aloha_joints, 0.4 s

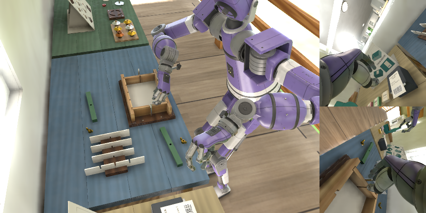R joints 70 44 -67 135 35 -63 -11, 422 -24 83, 55 -6 -83, 12 99 1, 17, tips 15 29 124, 24 61 126, 6 61 125, -10 40 61. L joints 101 103 -81 129 33 -47 43, 461 458 224, 39 40 -83, -92 9 -39, 27, tips 15 -26 124, 23 -69 125, 6 -68 125, -10 -40 66. Torso joints 456. Base. Camera 750 873 946, -26 -68 -69, -93 37 0
[1.763, 1.798, -1.405, 2.251, 0.568, -0.819, 0.749, 0.29, 0.015, -0.026, 0.124, 0.023, -0.069, 0.125, 0.006, -0.068, 0.125, -0.010, -0.040, 0.066, 1.226, 0.774, -1.163, 2.349, 0.604, -1.105, -0.185, 0.18, 0.015, 0.029, 0.124, 0.024, 0.061, 0.126, 0.006, 0.061, 0.125, -0.010, 0.040, 0.061, 0.456, 0.000, 0.000, 0.000]

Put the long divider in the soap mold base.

[1.781, 1.648, -1.373, 2.232, 0.589, -1.049, 0.880, 0.27, 0.015, -0.026, 0.124, 0.023, -0.068, 0.125, 0.006, -0.067, 0.125, -0.010, -0.040, 0.067, 1.479, 0.756, -1.027, 2.410, 0.914, -1.301, -0.123, 0.42, 0.015, 0.019, 0.124, 0.024, 0.073, 0.126, 0.006, 0.074, 0.125, -0.010, 0.040, 0.065, 0.456, 0.000, 0.000, 0.000]
